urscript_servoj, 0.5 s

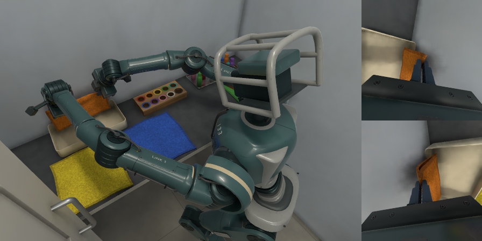R joints 113 -11 -111 41 -88 68 -13, 673 56 148, 63 -3 -77, -71 37 -60, 4. L joints 111 18 -115 38 -75 56 88, 757 227 149, 64 -3 -77, 71 -37 60, 6. Torso joints 245. Base. Camera -5 513 781, 34 -57 -75, -87 -50 -2
servoj([1.9728, -0.1984, -1.9419, 0.7096, -1.5400, 1.1849, -0.2293]) # right
rq_move(245) # right
servoj([1.9321, 0.3065, -2.0129, 0.6699, -1.3037, 0.9809, 1.5395]) # left
rq_move(242) # left
set_torso([0.245])
set_base([0.000, 0.000, 0.0000])

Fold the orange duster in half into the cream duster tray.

servoj([1.9512, -0.1898, -1.9662, 0.7366, -1.5691, 1.1525, -0.1996]) # right
rq_move(255) # right
servoj([1.9064, 0.3149, -2.0190, 0.6941, -1.3197, 0.9284, 1.5669]) # left
rq_move(238) # left
set_base([0.000, 0.000, -0.0001])
